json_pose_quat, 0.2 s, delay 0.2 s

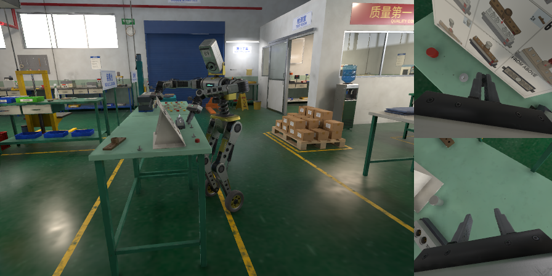R 540 -230 155, 52 23 -82, 42 -91 0, 50. L 508 280 103, 55 4 -84, 6 -100 0, 8. Base. Camera 1352 1662 424, -56 -78 -26, -81 59 -2
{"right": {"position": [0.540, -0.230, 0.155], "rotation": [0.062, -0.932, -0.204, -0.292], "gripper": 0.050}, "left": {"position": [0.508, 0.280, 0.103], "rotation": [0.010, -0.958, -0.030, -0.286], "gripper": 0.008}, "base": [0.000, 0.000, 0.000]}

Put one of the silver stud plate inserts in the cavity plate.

{"right": {"position": [0.539, -0.231, 0.155]}, "left": {"position": [0.472, 0.185, 0.112], "rotation": [-0.016, -0.958, 0.054, -0.283], "gripper": 0.000}}
